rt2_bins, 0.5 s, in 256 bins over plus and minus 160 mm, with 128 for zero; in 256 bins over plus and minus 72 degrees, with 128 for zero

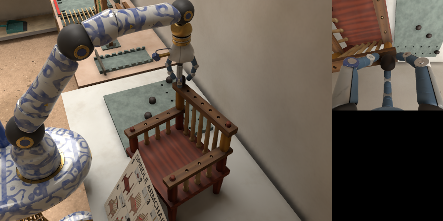R 593 28 397, 1 -1 -100, 49 87 -1, 44, tips 0 -30 146, 26 15 147, -26 15 147. Base. Camera 228 -773 1064, 26 68 -68, 93 -37 -1

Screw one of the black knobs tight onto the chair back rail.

0 129 128 128 128 129 233 199 128 132 127 121 125 126 135 124 126 128 128 128
